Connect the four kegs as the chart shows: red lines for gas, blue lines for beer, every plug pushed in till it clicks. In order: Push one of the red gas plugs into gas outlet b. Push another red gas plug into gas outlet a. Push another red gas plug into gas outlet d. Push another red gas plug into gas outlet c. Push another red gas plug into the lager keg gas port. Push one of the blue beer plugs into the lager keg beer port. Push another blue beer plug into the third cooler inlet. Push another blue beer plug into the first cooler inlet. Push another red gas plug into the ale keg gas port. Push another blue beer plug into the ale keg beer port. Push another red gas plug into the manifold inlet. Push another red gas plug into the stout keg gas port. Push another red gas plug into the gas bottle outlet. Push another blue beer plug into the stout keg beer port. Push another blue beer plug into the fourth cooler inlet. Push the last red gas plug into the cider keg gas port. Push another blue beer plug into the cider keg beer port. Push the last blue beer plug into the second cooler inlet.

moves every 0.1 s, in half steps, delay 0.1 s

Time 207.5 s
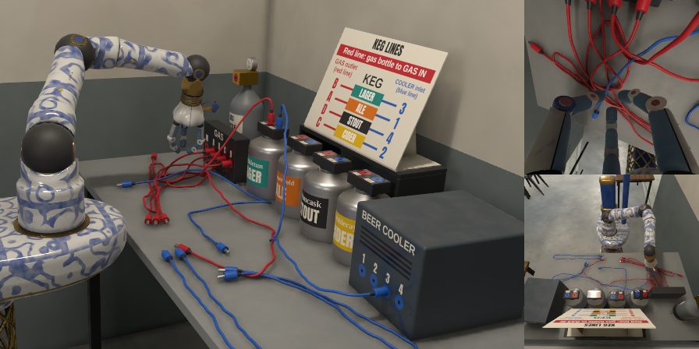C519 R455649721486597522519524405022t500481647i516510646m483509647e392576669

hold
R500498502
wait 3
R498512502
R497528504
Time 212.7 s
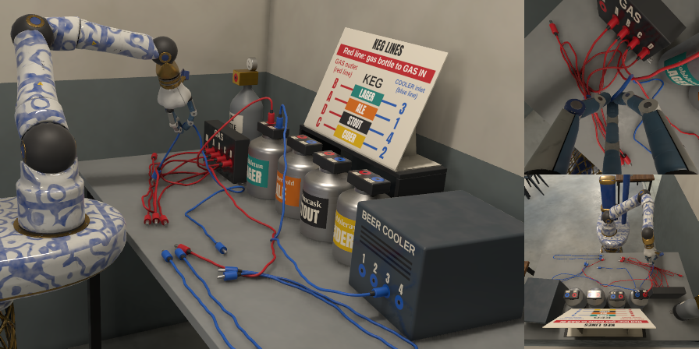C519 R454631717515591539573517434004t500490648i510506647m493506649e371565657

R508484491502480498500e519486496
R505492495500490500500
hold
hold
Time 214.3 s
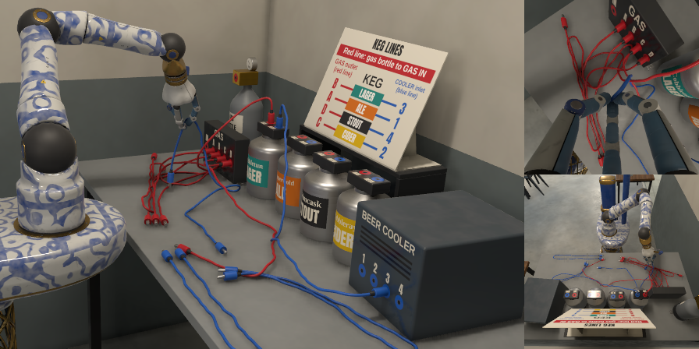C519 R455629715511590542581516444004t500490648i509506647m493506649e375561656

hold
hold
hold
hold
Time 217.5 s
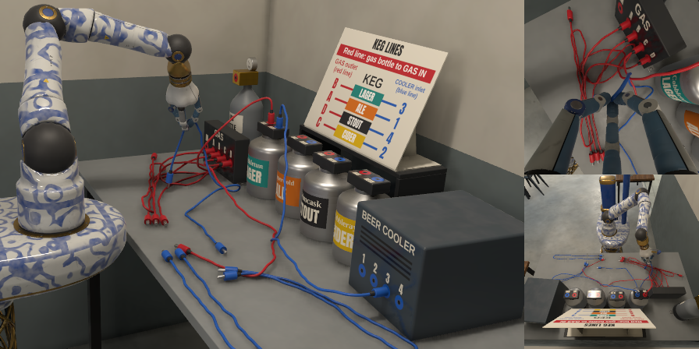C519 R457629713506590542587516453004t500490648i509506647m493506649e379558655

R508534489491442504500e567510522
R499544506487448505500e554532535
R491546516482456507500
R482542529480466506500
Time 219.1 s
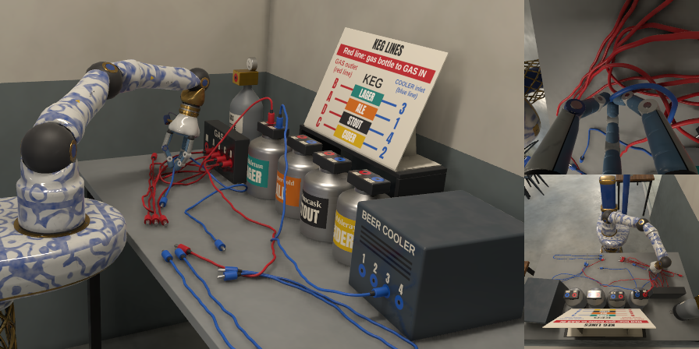C519 R449663722479595477594525521004t500490648i509505647m494506648e408593675

hold
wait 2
Rt500512494m513490491
Rt500505496i494496496m506494494
Rt500492498i506503499m492502497
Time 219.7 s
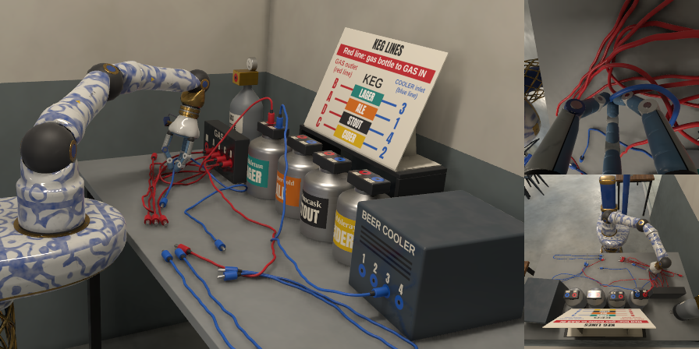C519 R449664722479595477594526521004t500490648i509505647m493506648e408594675

Rt500483499i515508500m483508498
Rt500483500i516510501m481509500
Rt500486500i512507501m487507501
Rt500492499
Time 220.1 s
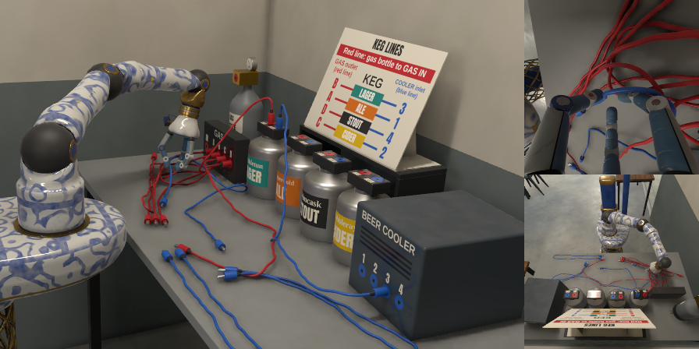C519 R449664722479595477594526521030t500475647i520511646m481511646e408594675

Rt500499500
Rt500502500
R498492498t500503500i499500500
R496484497t500502500i499500500
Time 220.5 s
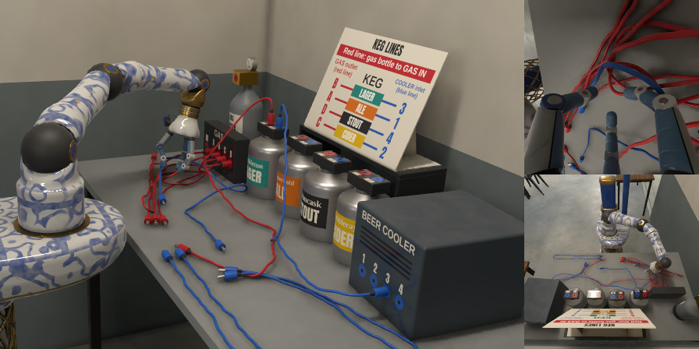C519 R449664722479595477594526521042t500470647i525514647m475514647e408594675

R493470496
R489458494
R487446491
R487444491
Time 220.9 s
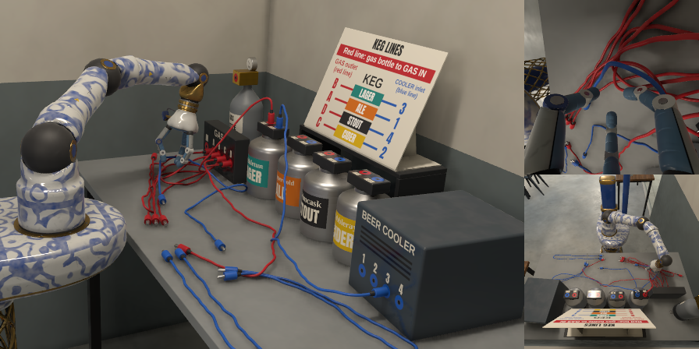C519 R447658721479595477594525521041t500471646i524514647m475514647e406590675

R489448494
R489458494498500500500
R493470496
R496482497
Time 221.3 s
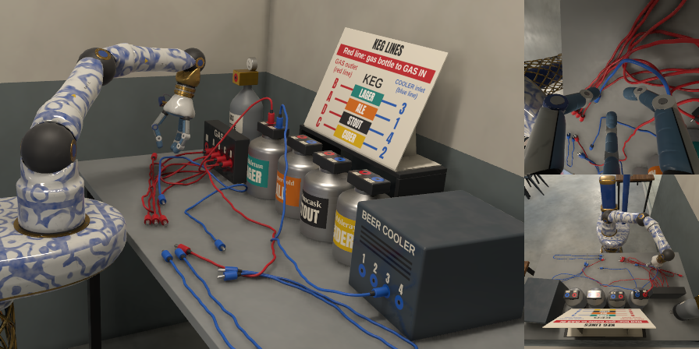C519 R445648720480595477594525521041t500472646i524514647m475514647e404584673

R498492498
hold
hold
hold
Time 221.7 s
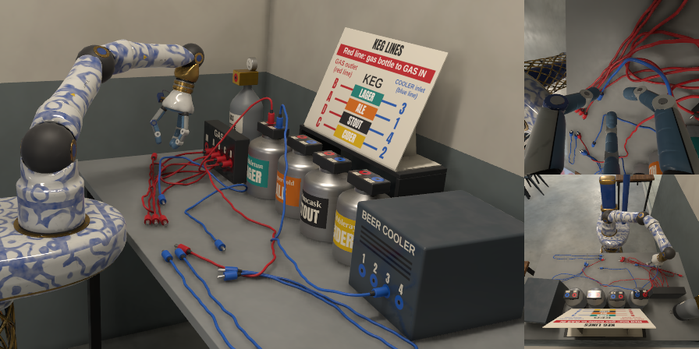C519 R444645719480595476594525521041t500472646i524514647m475514647e404583672

R496494487498506498500t500505500i496497500m504498500e482496500
R491488472497514495500
R485478444492530488500t500505500i496497500m504498500
R484472417487546481500t500505500i496498500m504497500
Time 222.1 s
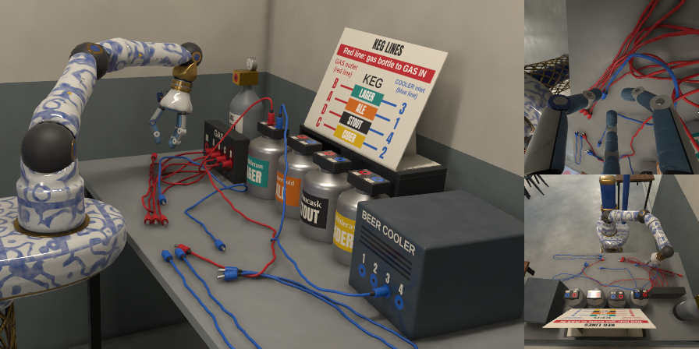C519 R443644715480595477596523514033t500476646i521512647m478513647e400581672

R488470398485562474500t500505500i496498500m504497500e413462474
R498472389482576470500t500501500i498499500m501499500e419478476
R508476389480584467500t500504499i494497498m506497498e432492482
R515480395480586465500t500501500i499500500m502499500e445506491
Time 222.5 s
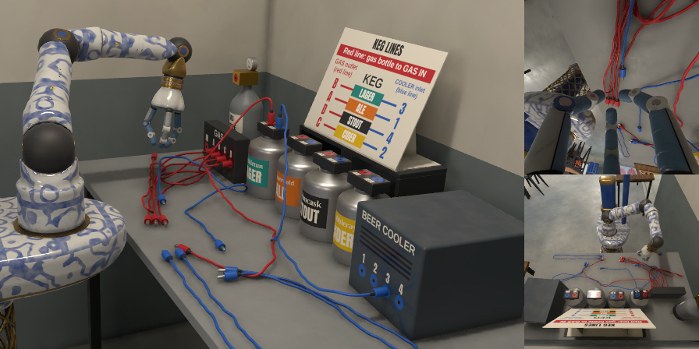C519 R442638694487596475594504466025t500480646i518510647m481510647e383573667

R524486401483586464500t500503499i497498499m503498499e455520499
R529492406485586462500t500499501i501501501m499501501e466534507
R537496409488588461500
R540500412488588461500
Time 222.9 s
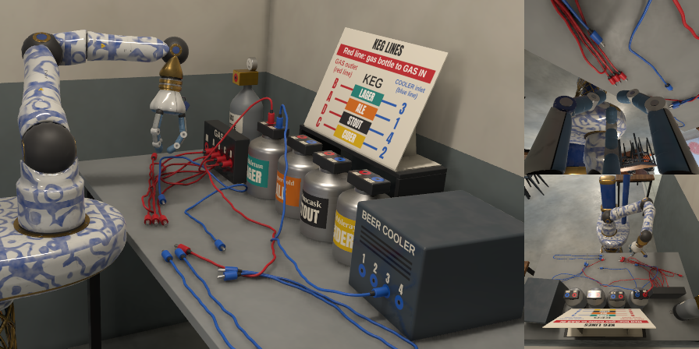C519 R447635673495596472553479418020t500482646i515509646m484509646e373576666

R544502415490586459500i501500500
R549506418494586460500e513558527
R553510417496586458500e526568532
R560514416497586456500
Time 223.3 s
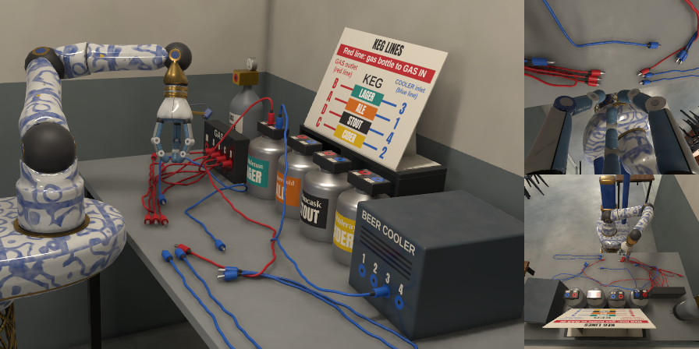C519 R456636656503595468488469406022t500481647i516509646m483510647e373585670

R566520417499584457500
R571528420502582458500
R580542426504578458500
R580554437506568462500e576570517
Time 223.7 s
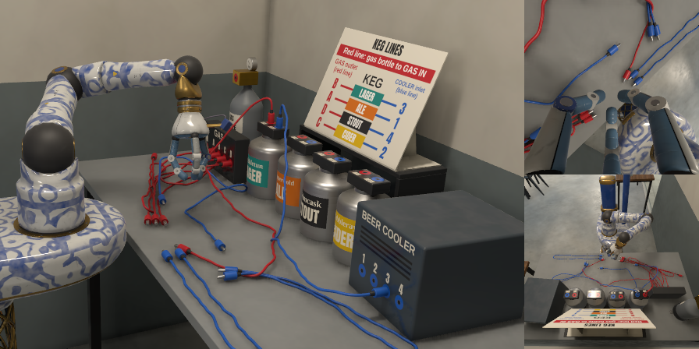C519 R471641639511593465429483432022t500481647i516509646m483510647e384598676

R564564456504550472500
R544564474502532482500
R523552488500516490500
R509534496501504494500
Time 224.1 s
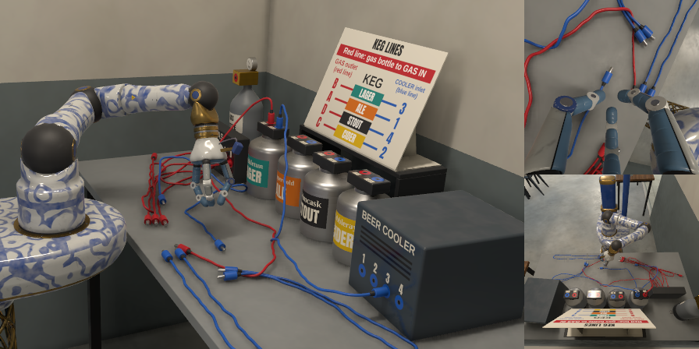C519 R482652631515592463409498458022t500481647i516509646m483510647e397610678

R502518500
hold
hold
hold
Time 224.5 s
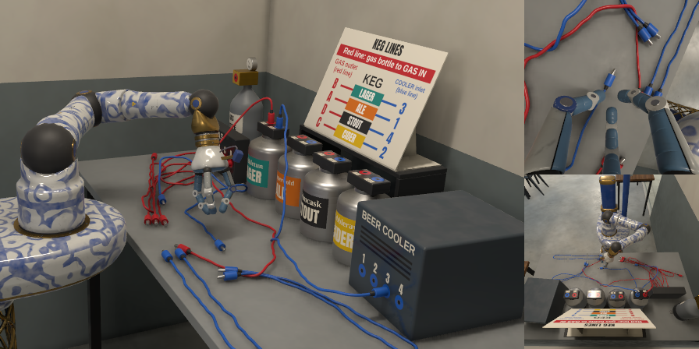C519 R483657630517591463409500459022t500481647i516509646m483510647e397613678

R500514498
R501534496
R501556496502498502500e504532499
R501570496504496503500e502540498
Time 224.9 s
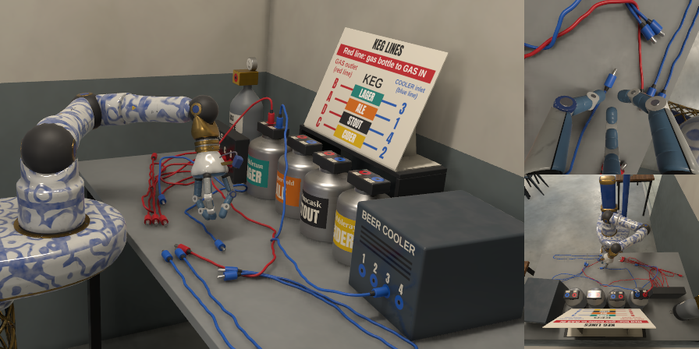C519 R483662630516591463409500459022t500481647i516509646m483510647e397615678

R500566498
R500552500
R500536502
R500524500
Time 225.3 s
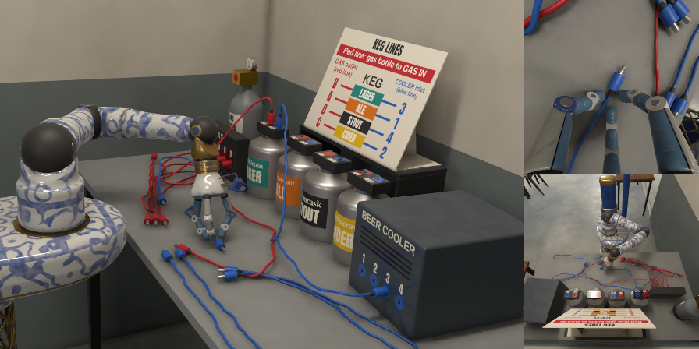C519 R483674629516592464409499458022t500481647i516509646m483510647e397622678

R500516500
R500514498
Rm494501503
Rm492501504
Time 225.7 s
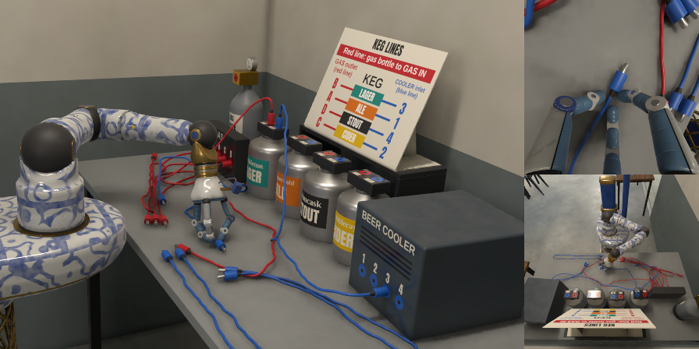C519 R483676630516592465409500458019t500481647i516509646m489509644e396623678

hold
Rm490502505
Rt500503500i498499500m494501504
Rt500505500i496498500m498499503
hold
Rt500505500i496498500m499499503
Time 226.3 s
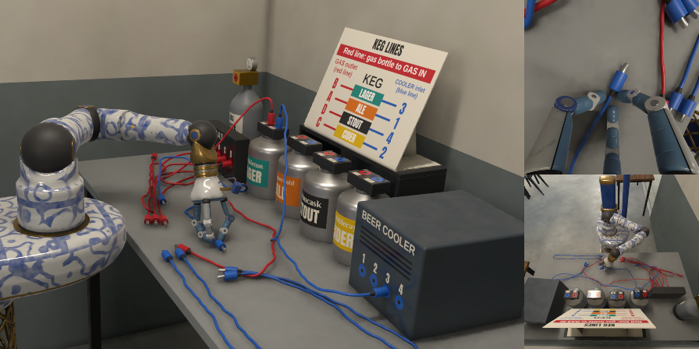C519 R483676630517592465409500458016t500483647i515509647m490508644e396623678

Rt500505500i496498500m499498502
Rt500505500i496497500m500498502
Rt500505500i496497500m500498502
R501512496500500502500t500506500i495497500m501498502
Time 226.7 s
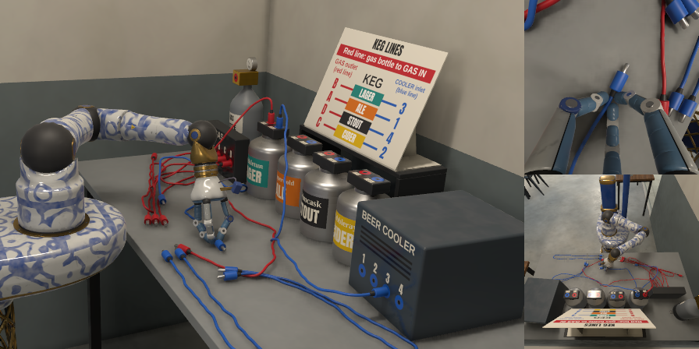C519 R484676630517592465410501457008t500487647i511507647m492507645e396623678

R501512496t500507499i495497499m502497501
R499512496t500502499i494496499m498499501
Ri493495498
hold
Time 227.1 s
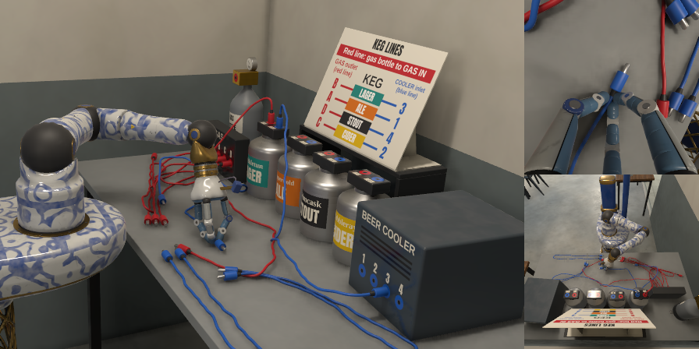C519 R484676630518592465410501457006t500487648i508506648m493506647e396622678

Ri493495499
Rt500505498i495496497m501498499
Rt500509496i491493494m506495497
Rt500512494i487491490m510493494
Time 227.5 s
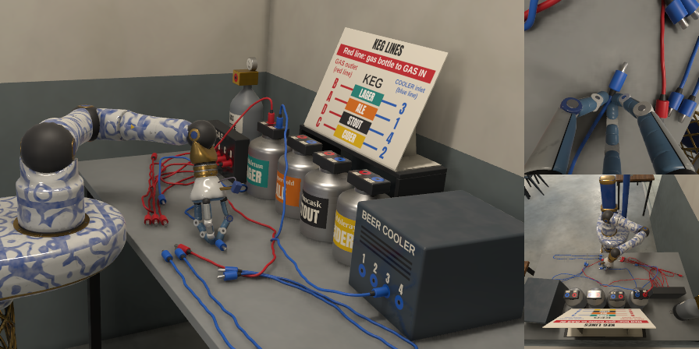C519 R483676630518592465410501457004t500486648i506505649m493506646e396622678

hold
R499502496t500512495
R499490496
R498468500e504490501
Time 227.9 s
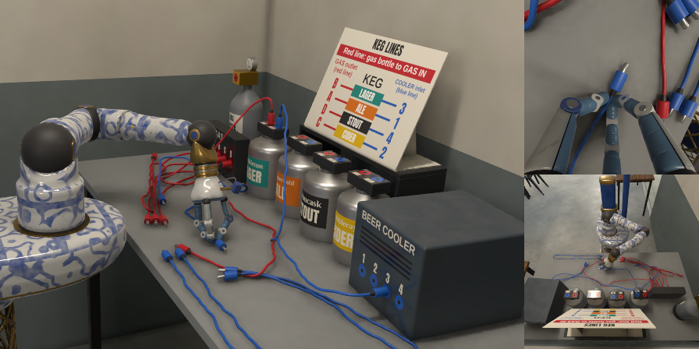C519 R484676630518592465410501457002t500487647i504505647m493505645e396622678

R497444504t500510495i490491493m508494495
R496430507t500509496i491492494m507495496
R496428509t500510495i490491493m508494495
R496444509t500511495i489490492m509493495
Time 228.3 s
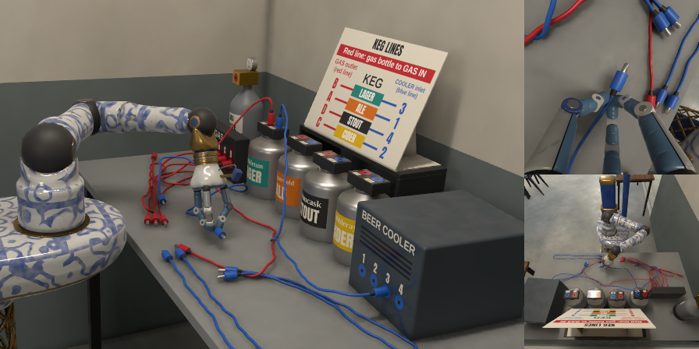C519 R483666630517592465410500457003t500487647i504506648m493505646e396617678

R496464507m510493494e498488500
R499482504
R500494502
hold
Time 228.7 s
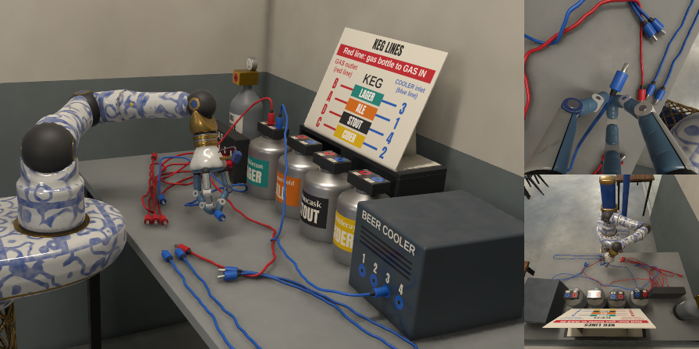C519 R482658632517592465410500457003t500487647i504506648m493505646e395613678

hold
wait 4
R500502500
hold
hold
